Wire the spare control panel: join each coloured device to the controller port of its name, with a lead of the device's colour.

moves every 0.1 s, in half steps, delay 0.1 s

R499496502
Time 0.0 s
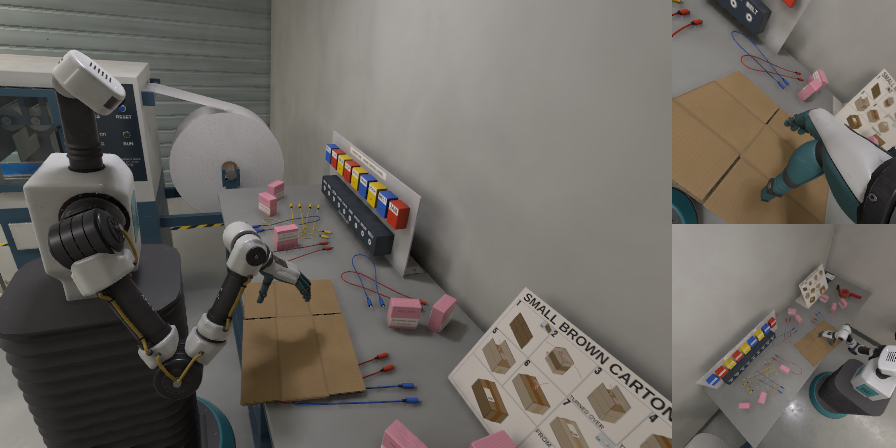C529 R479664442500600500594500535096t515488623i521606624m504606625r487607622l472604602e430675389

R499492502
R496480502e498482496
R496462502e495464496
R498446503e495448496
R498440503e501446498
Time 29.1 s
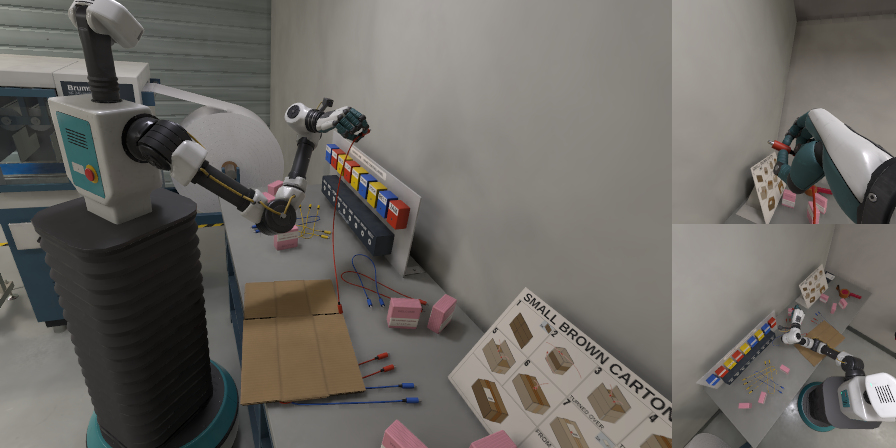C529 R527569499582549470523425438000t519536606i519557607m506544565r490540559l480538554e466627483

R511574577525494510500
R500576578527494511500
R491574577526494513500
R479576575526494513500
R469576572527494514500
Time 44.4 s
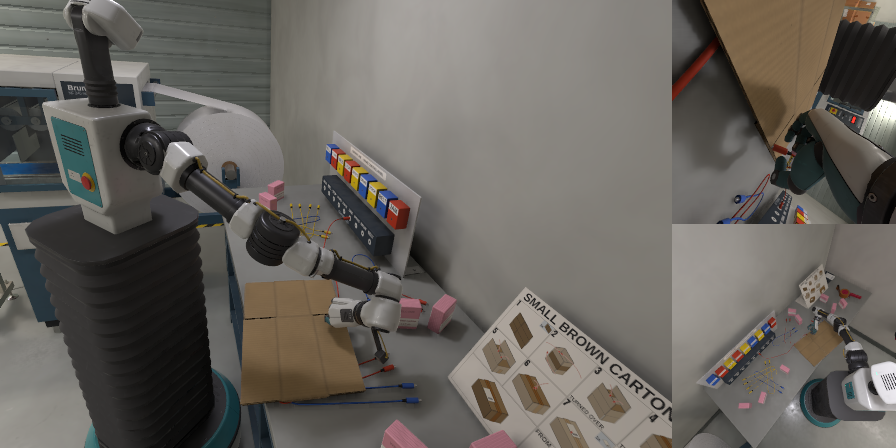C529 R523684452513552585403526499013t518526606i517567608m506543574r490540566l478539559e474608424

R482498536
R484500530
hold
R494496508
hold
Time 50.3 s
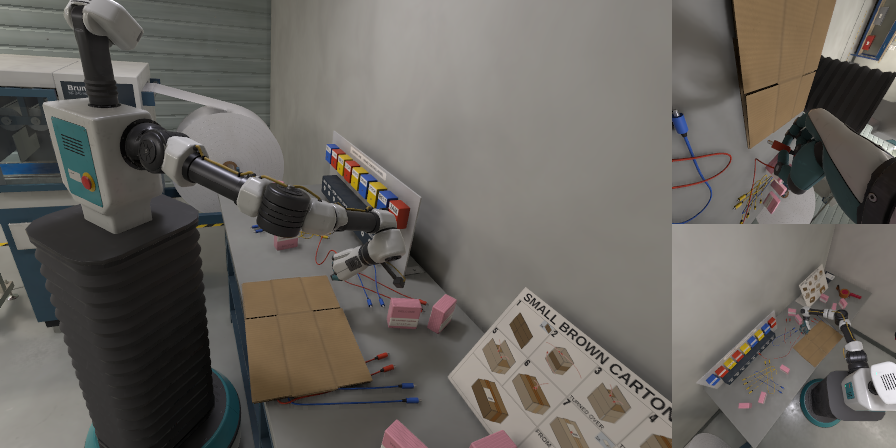C529 R520662481485555582421543457000t518536605i519557607m507543564r491541558l480538554e479590424

R522432588502472458500
R526440584501474453500
R530450582503478451500
R535460576501482453500
R539468571500484454500
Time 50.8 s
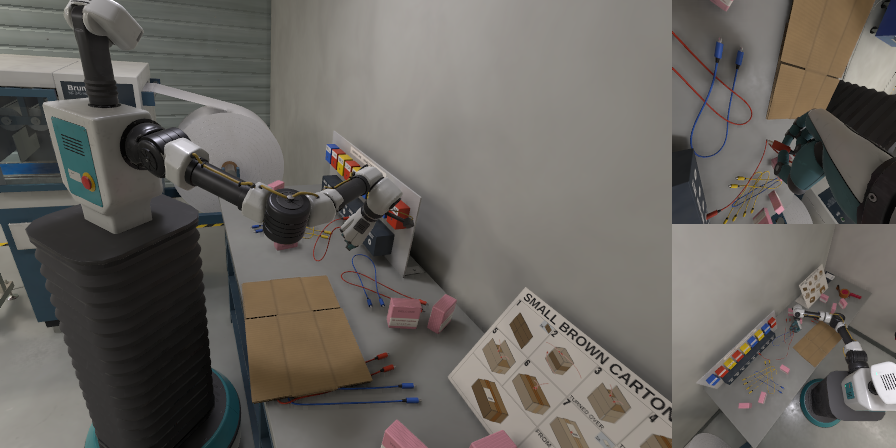C529 R527647503486560579455567441000t518536605i519557607m507543564r491541558l480538554e480598431

R541476565500486454500
R539482561497486455500
R538488552495488458500
R537492550495488461500
R537502537494490465500
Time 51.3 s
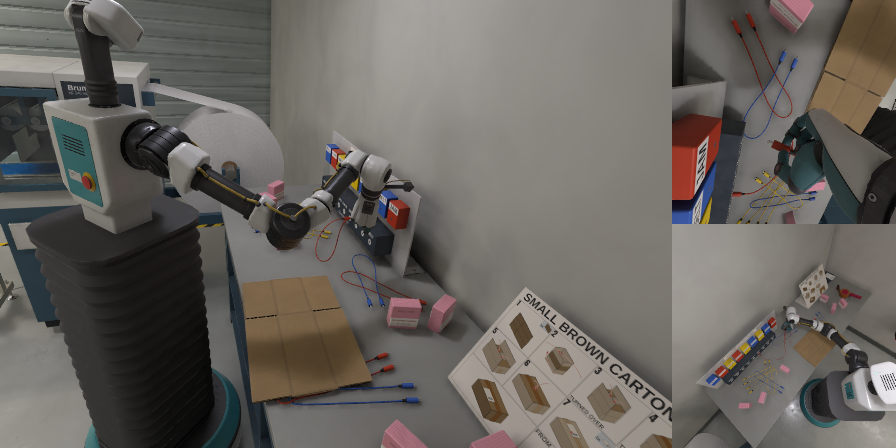C529 R538641519500563577492577437000t518536605i519557607m507543564r491541558l480538554e479614450

R536510526493492469500
R530516516493494477500
R522516507494496482500
R512510501496498489500
R501502498
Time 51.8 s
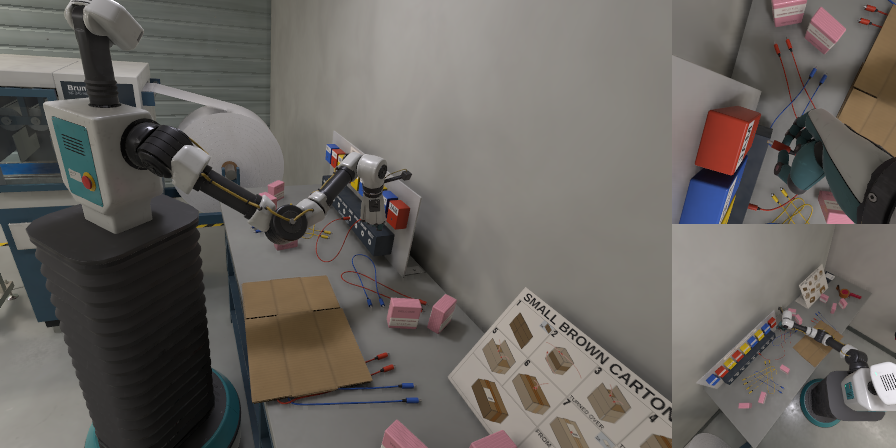C529 R548644526510566574515573433000t518536605i519557607m507543564r491541558l480538554e476621463

hold
hold
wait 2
R497498498
R498498496
hold
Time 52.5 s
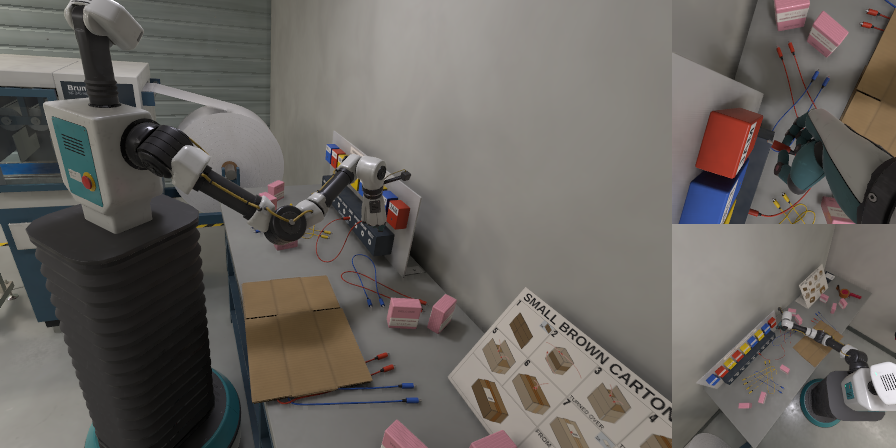C529 R548645526511567574516572433000t518536605i519557607m507543564r491541558l480538554e475622464

hold
hold
R502498501500498497500
R508498503501496496500
R511498506501494496500
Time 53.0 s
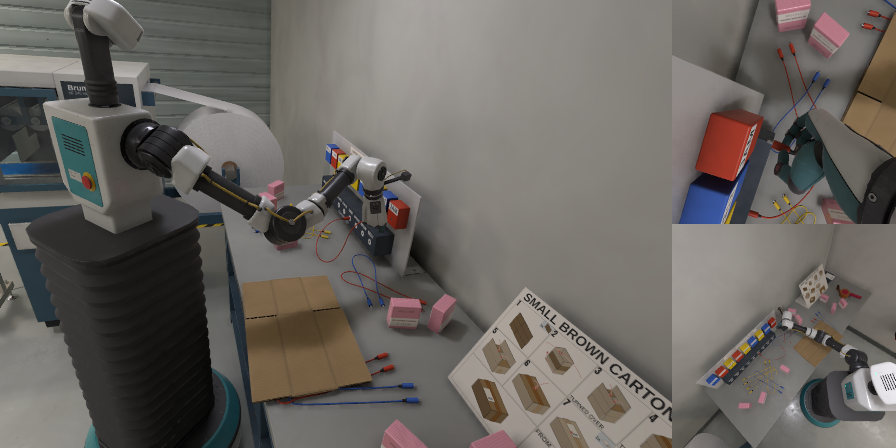C529 R549645526511566574518572433000t518536605i519557607m507543564r491541558l480538554e475622463

R511496506501494496500
R511496506501496496500
R509496505
R506496505
R506496502
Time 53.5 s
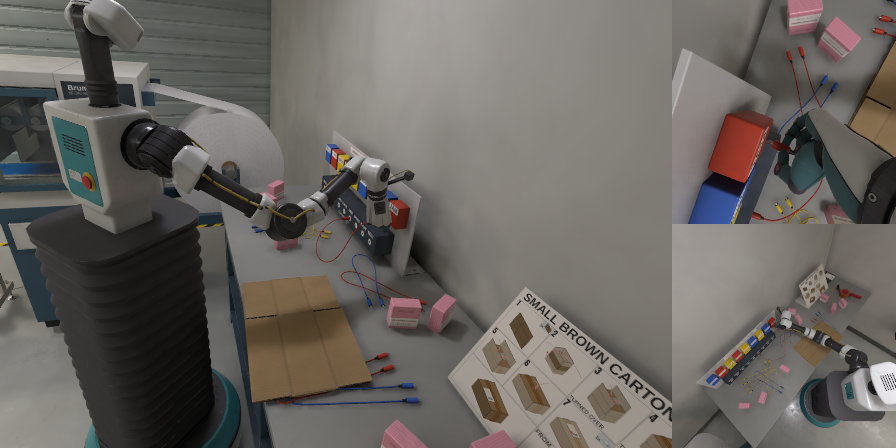C529 R552645527510566575522572434000t518536605i519557607m507543564r491541558l480538554e476621467

R506494502
R506492502
R508490503
R509490505
R511490506
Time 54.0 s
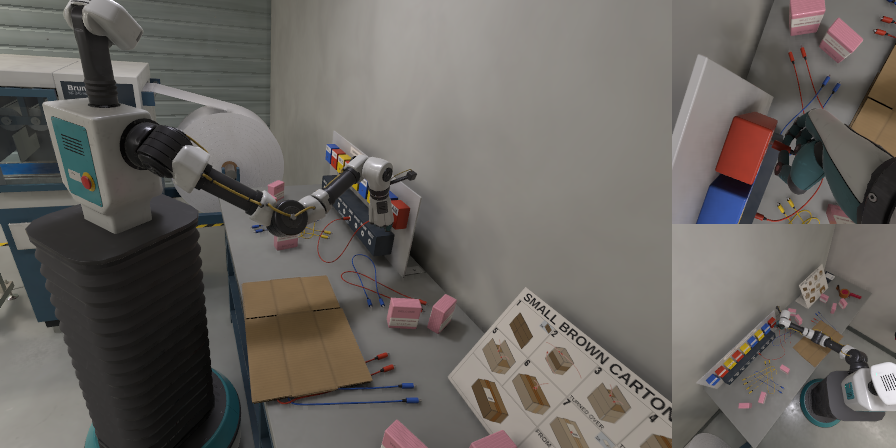C529 R554645528510566575521572434000t517537605i519557608m507543564r491541558l480538554e476620470

R512490507
R515492507
R515492507
hold
hold
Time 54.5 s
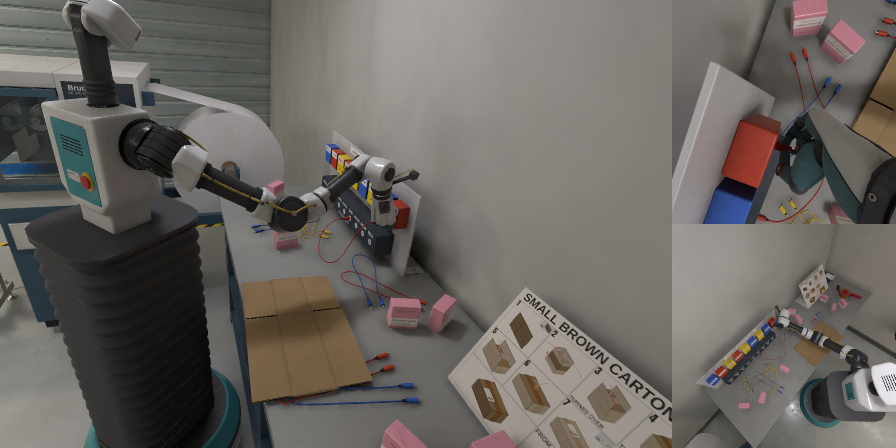C529 R556645528510566574521572434000t516537605i518557608m507543564r491541558l480538554e476619473

R503492505
R499494502
R494494501
R493496499
hold
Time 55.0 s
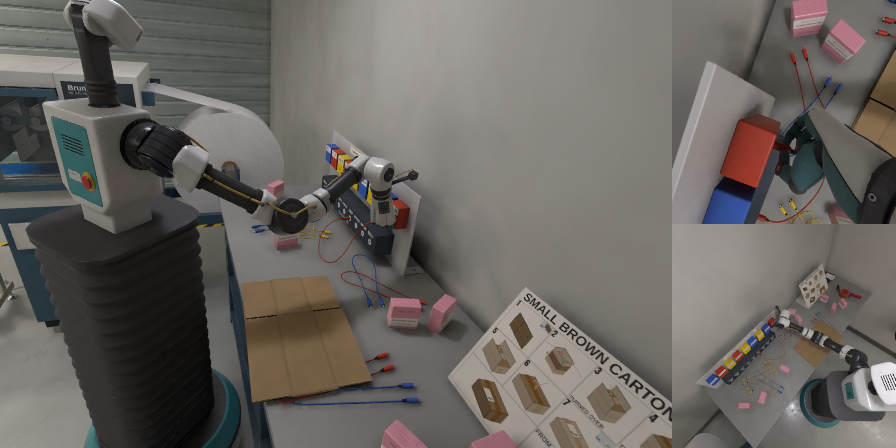C529 R555645528510566575521572434000t517537605i519557608m507543564r491541558l480538554e476619472

hold
R493494499
hold
hold
Rt503519487i504479485l500499500
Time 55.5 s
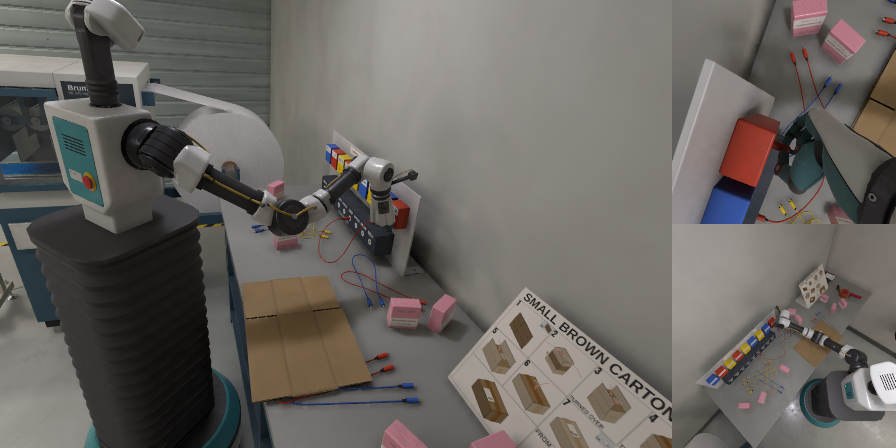C529 R555645528510566575522572434000t518537605i519557608m507543564r491541558l480538554e476620471

Rt501507496i502492496l499500500
Rt500499500i500501500l500501500
Rt500497500i499503500l501500500
Rt500495501i499504499l501500500
Rt499490501i498509499m500500504r500499503l500500502
Rt499493501i498509499m500500506r500499506l500500502
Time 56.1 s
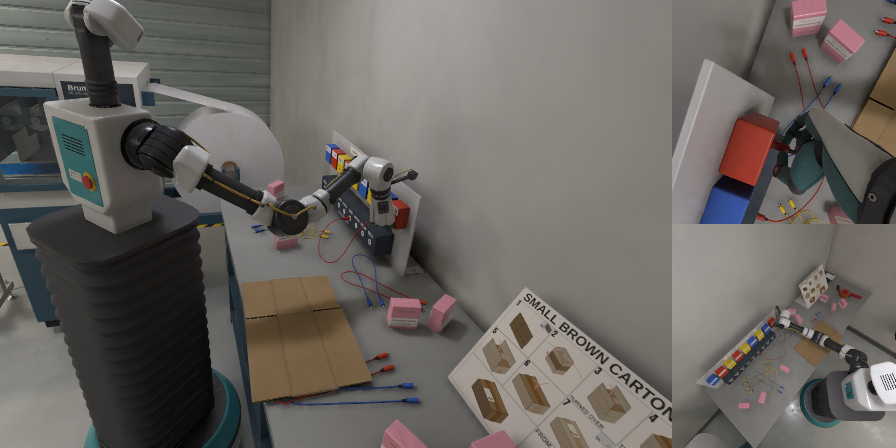C529 R555645528510566575522572434004t518533606i519561608m507543564r491541558l480538554e476620470

Ri499505500m500500506l500501504
Ri500501500m500500506r499500504
Rt500501500i500498500l500501503
R497492498498498499500r500500502
R494474488495494493500i500499500r500500502l500500501
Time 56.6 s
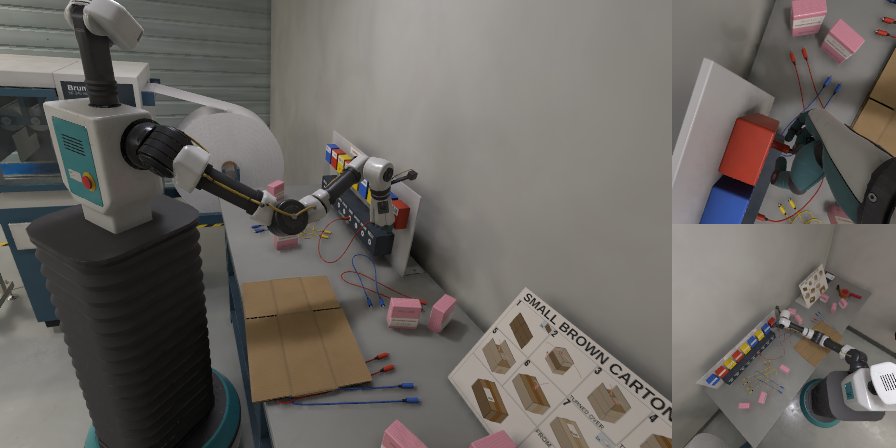C529 R555645528510566575522572434014t517526607i517568608m507543573r490540564l479539558e476620470

R489452476491490488500
R469438468488484480500
R447438471483476474500
R419460487481470470500
R402482505482468471500
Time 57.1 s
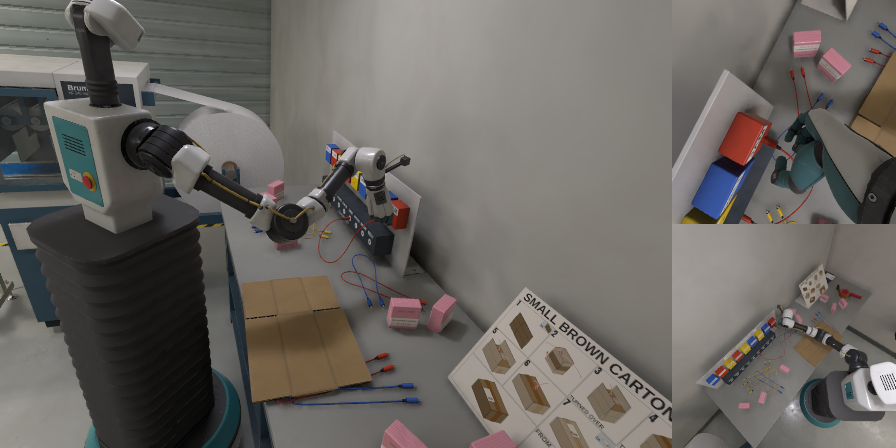C529 R550635522511571570538562431013t517527607i517567607m507543574r490540566l479539559e477620460

R396498515485468473500
R405504517487472477500
R419506513489476481500
R437504509494482485500
R463502504
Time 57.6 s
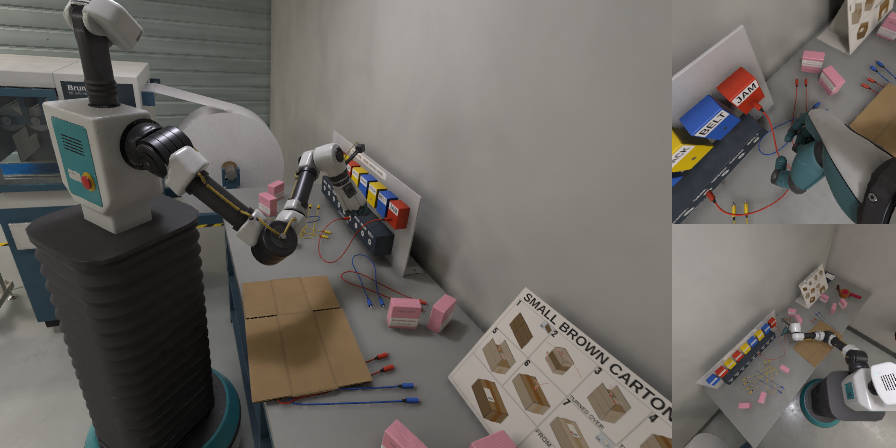C529 R526634524512577563567541438013t517527607i517567607m507543574r490540566l479539559e470628448

R485500503500496497500
hold
hold
hold
hold
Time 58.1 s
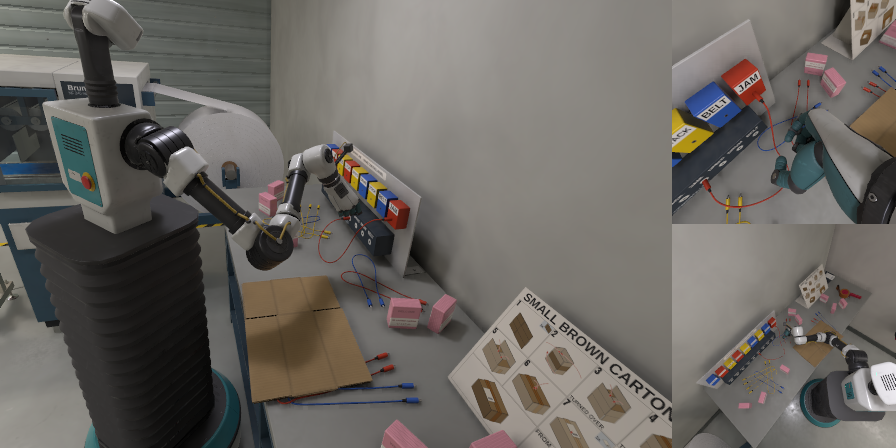C529 R522634524512577563571538440013t517527607i517567607m507543574r490540566l479539559e469629447

R498496503
R499496504
R499498504
R498498503
hold
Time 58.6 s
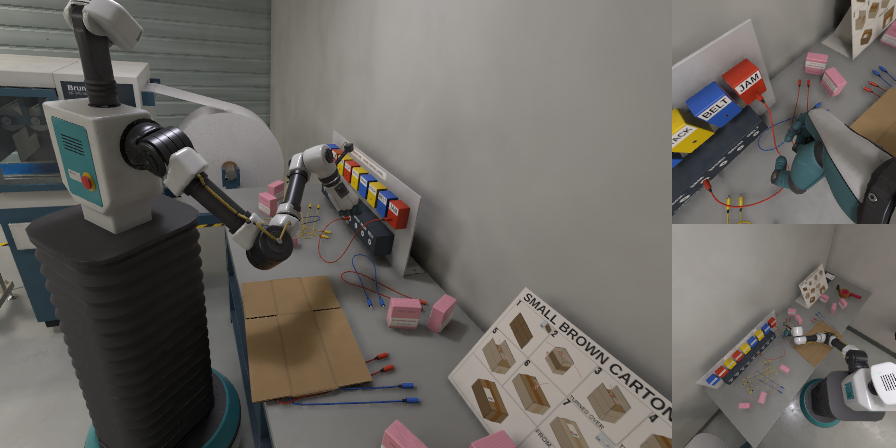C529 R522635525512577563571538440013t517527607i517567607m507543574r490540566l479539559e468630448

hold
B501501500
B505506500
B511514500
B518521500
B524528500
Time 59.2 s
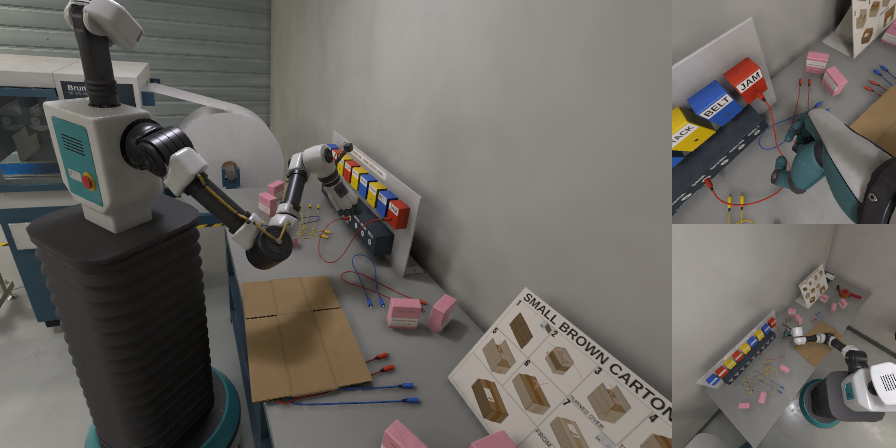C529 R521635527512577563571538441013t517527607i517567607m507543574r490540566l479539559e467630451

B528534501
B533540501
B537544500
B540547500
B542550501
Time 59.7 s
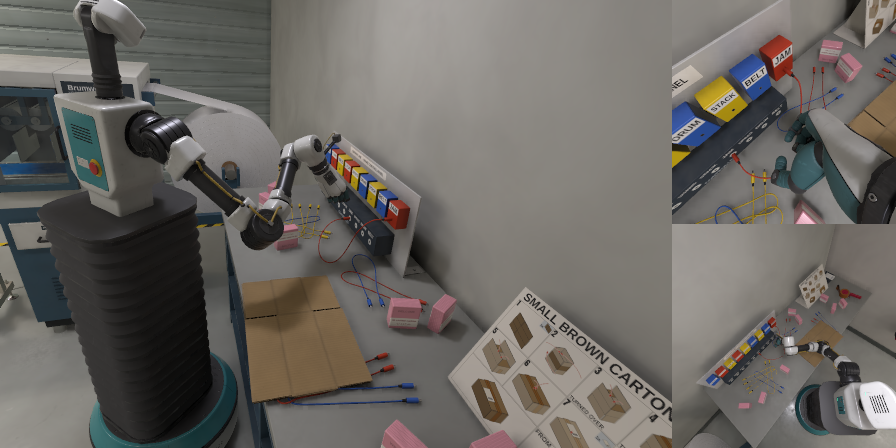C529 R512634551512577563571538441013t517527607i517567607m507543574r490540566l479539559e458631475

B544553501
B546555500
B546555500
B545554501
B543552501
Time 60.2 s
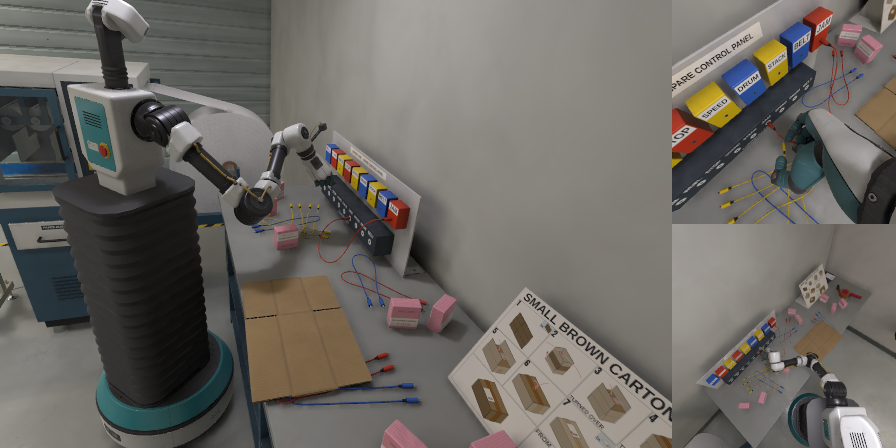C529 R499634586511577563571538441013t517527607i517567607m507543574r490540566l479539559e445630509

B542549501
B538545500
B534540500
B529535500
B525529501
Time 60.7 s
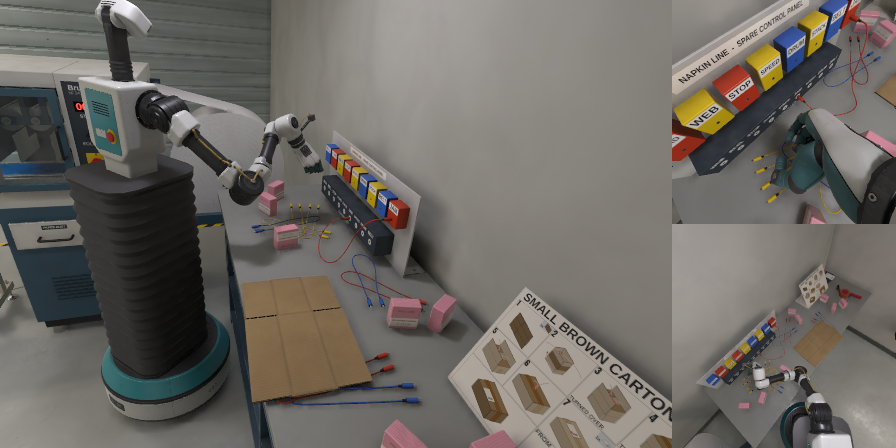C529 R488635618511577562571537441013t517527607i517567607m507543574r490540566l479539559e434630539

B519523500
B514516500
B508509500
hold
hold
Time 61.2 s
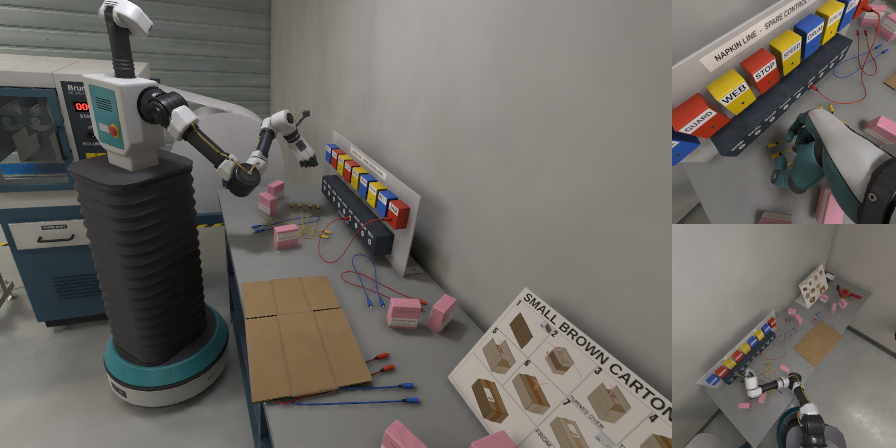C529 R482635632511577562571537441013t517527607i517567607m507543574r490540566l479539559e429629552

hold
hold
hold
hold
hold
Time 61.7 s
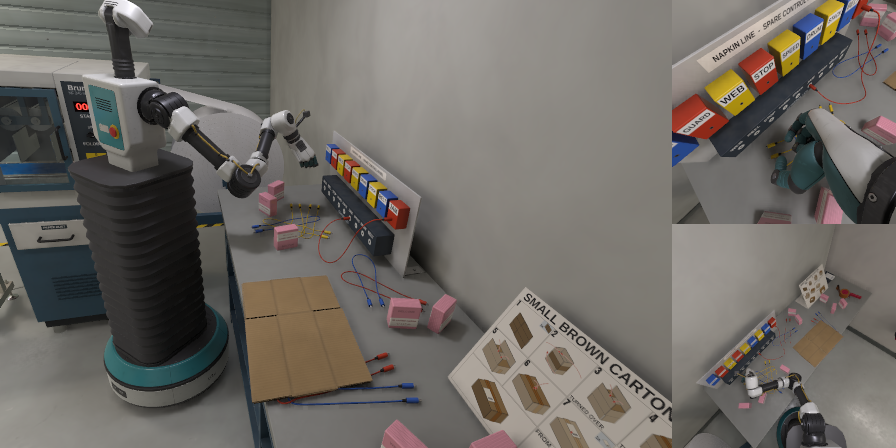C529 R482635631511577563571538441013t517527607i517567607m507543574r490540566l479539559e429630553

hold
hold
hold
R487522507496496499500
R475548513491492495500
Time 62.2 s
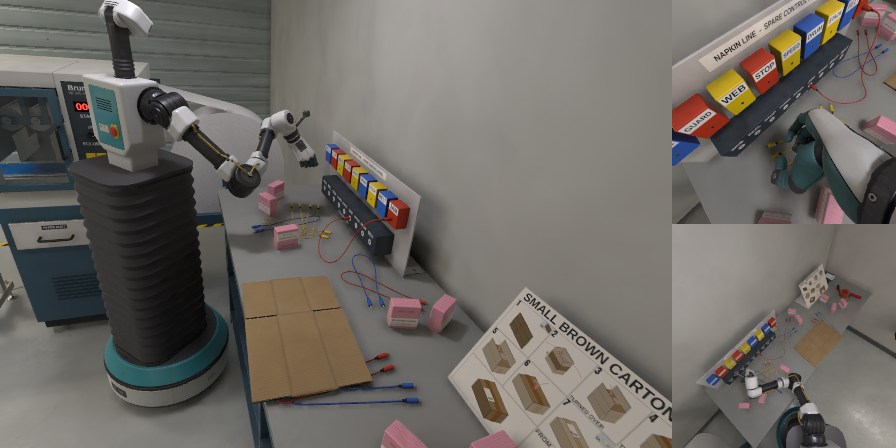C529 R482635631511577563571538441013t517527607i517567607m507543574r490540566l479539559e429630553

R461578520485488493500
R454594523481484492500
R449604526478484493500
R446604526476484491500
R446604526475484490500
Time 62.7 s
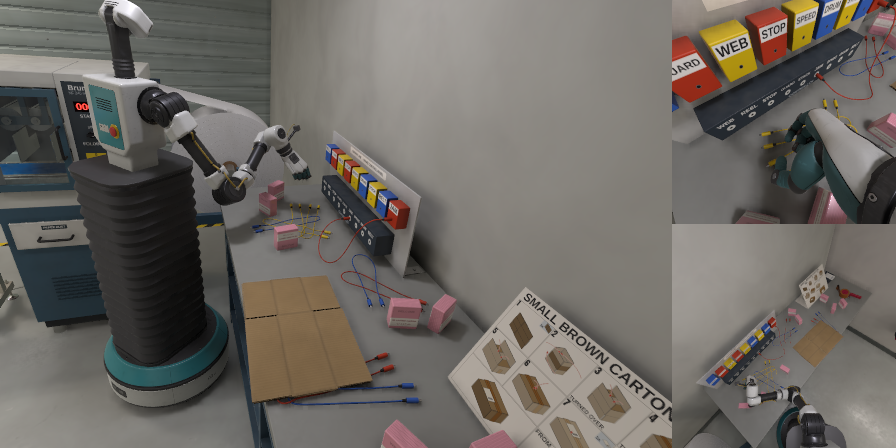C529 R474655635509584553579526445013t517527607i517567607m507543574r490540566l479539559e410648565

R450600525474486487500
R462588519475488486500
R473578512477490487500
R485560506483492489500
R493546502487494490500
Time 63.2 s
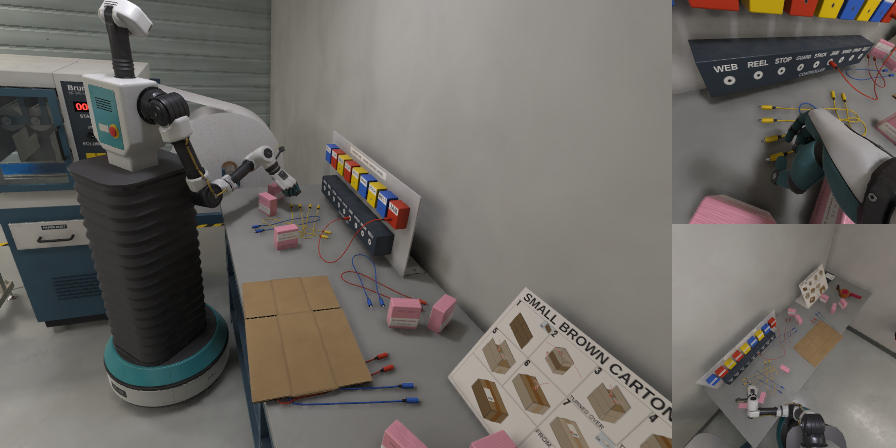C529 R463680640512593534587507452013t517527607i517567607m507543574r490540566l479539559e386657576

R497524500
hold
R497496500500500500500
hold
hold
R504514498
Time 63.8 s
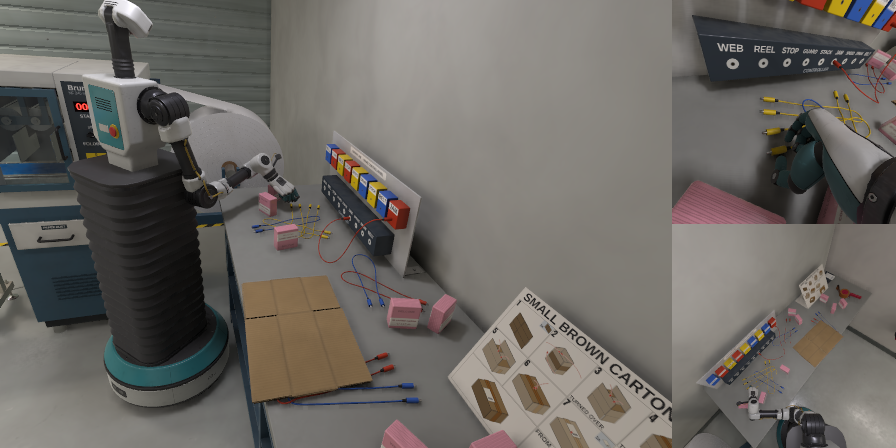C529 R462686640515595529589500454013t517527607i517567607m507543574r490540566l479539559e383658576

R509532495
R511536493
R507526495
R505518497
R504514498
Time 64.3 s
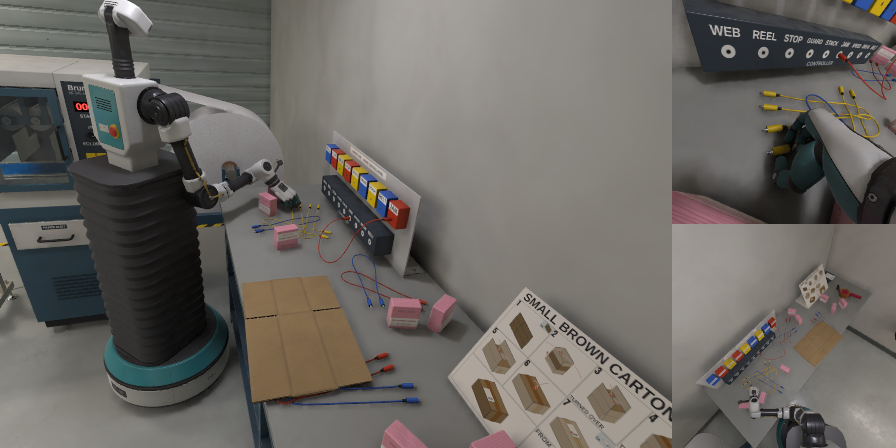C529 R464694639515595529589500454013t517527607i517567607m507543574r490540566l479539559e384658575

R501508498
R500504500
hold
hold
R500502500498500499500t500504500i500495500
hold
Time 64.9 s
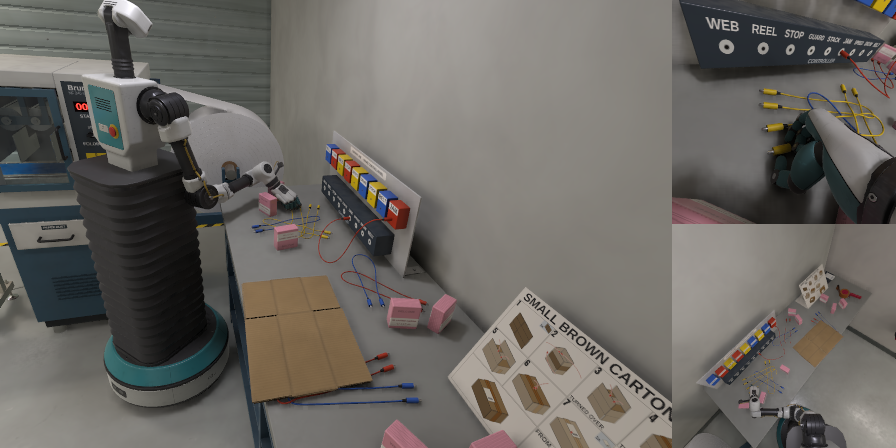C529 R465695638515594529589500454013t517527606i517567607m507543574r490540566l479539559e384658574

Ri501495500
Rt500503500i501495500
hold
Ri500495500
Rt500498500i499500500
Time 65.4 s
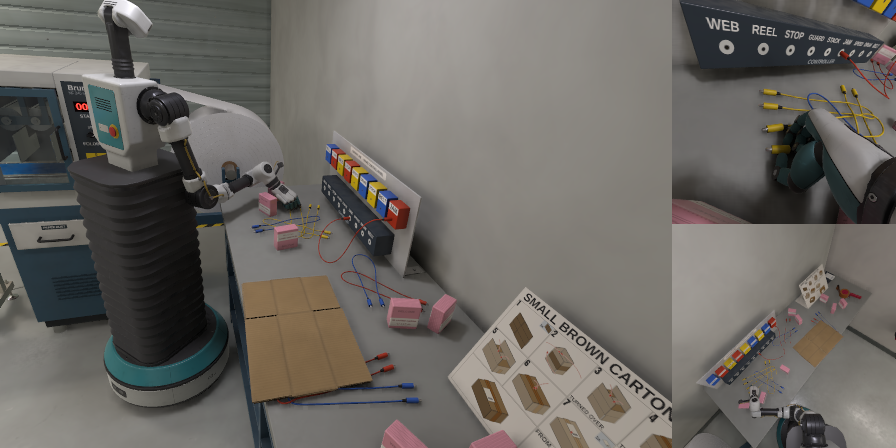C529 R465695638515594529589500454005t518532606i519560608m507543574r490540566l479539559e384658574

Rt501509496i502491495m500500499r500501498l500500499
Rt502520489i504482488m500500497r500500497l500500497
Rt503527483i505477482r500500497l501500497
Rt503525484i505479484m500500497r500500497
Ri505478485m500500497r500500497l501501498
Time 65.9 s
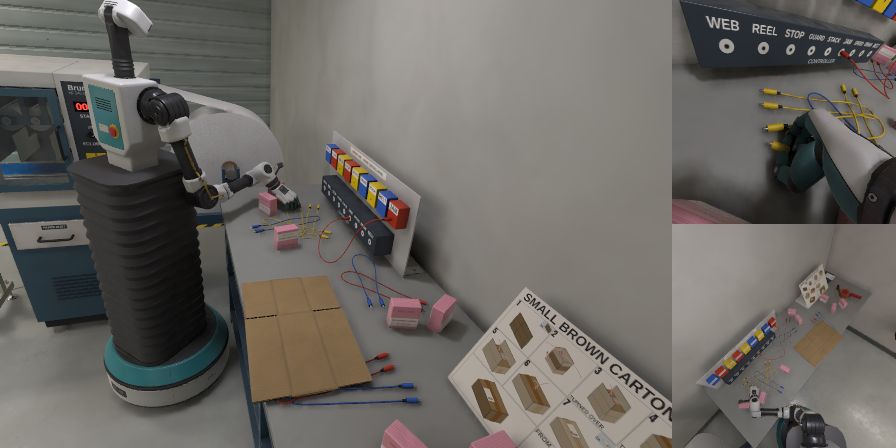C529 R465696638515595529589500454000t519535605i519556606m507543571r490540563l479539557e384658574

Rt501520488i504481488m500500497r500500497l501501498
Rt502521486i505479486m500500497r500500497l500500498
Rt502524483i505477483m500500497r500501497l500500498
Rt502525482i506476482m500500497l500500498
Rl501498501
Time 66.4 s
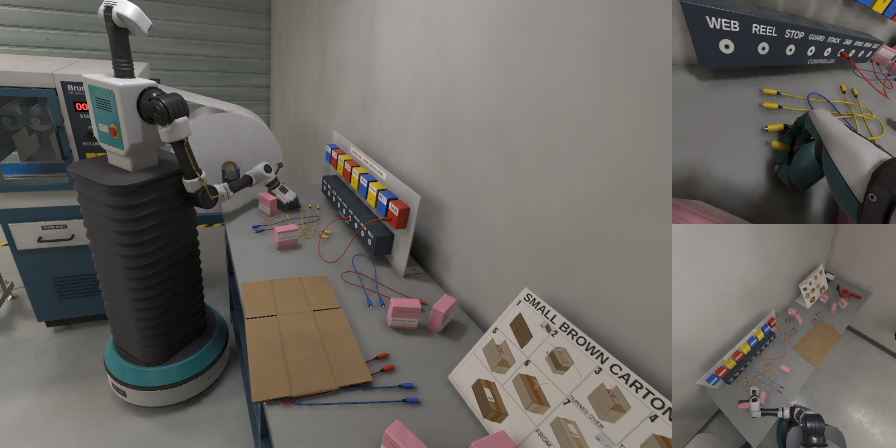C529 R465696638515595529589500454000t519536605i519557607m507543567r490540559l479540554e384658574

Rr500500499
hold
Rl501500500
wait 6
R503474500495500493500
R508444496488500486500
R513414487488502480500
